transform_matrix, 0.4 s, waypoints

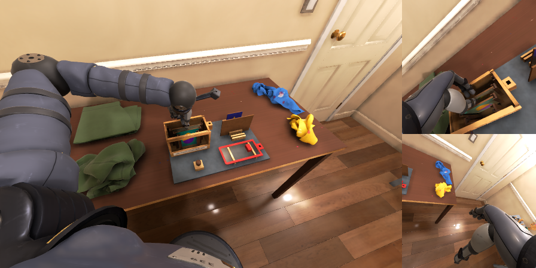R 385 -487 381, 0 0 -100, 100 0 0, 96, tips 15 -12 123, 21 106 124, 4 106 125, -13 107 122, -28 104 102. L 494 235 132, -4 -4 -100, -78 -63 5, 7, tips 15 -35 125, 24 -57 126, 6 -57 124, -10 -43 56, -22 -42 51. Base. Head 21 49. Camera 123 27 558, 61 23 -76, 35 -93 0
right matrix: 0.000 1.000 0.000 0.385 1.000 0.000 0.001 -0.487 0.001 0.000 -1.000 0.381; gripper: 0.096; thumb: 0.015 -0.012 0.123; index: 0.021 0.106 0.124; middle: 0.004 0.106 0.125; ring: -0.013 0.107 0.122; little: -0.028 0.104 0.102
left matrix: 0.629 -0.777 -0.038 0.494 -0.778 -0.628 -0.037 0.235 0.005 0.053 -0.999 0.132; gripper: 0.007; thumb: 0.015 -0.035 0.125; index: 0.024 -0.057 0.126; middle: 0.006 -0.057 0.124; ring: -0.010 -0.043 0.056; little: -0.022 -0.042 0.051
base: 0.000 0.000 0.000
head: 0.363 0.862

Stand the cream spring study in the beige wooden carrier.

right matrix: -0.001 1.000 -0.001 0.385 1.000 0.001 0.000 -0.487 0.000 -0.001 -1.000 0.381
left matrix: 0.629 -0.777 -0.038 0.494 -0.778 -0.628 -0.037 0.235 0.005 0.053 -0.999 0.133; gripper: 0.013; thumb: 0.015 -0.033 0.125; index: 0.024 -0.061 0.126; middle: 0.006 -0.061 0.126; ring: -0.010 -0.041 0.064; little: -0.022 -0.039 0.056
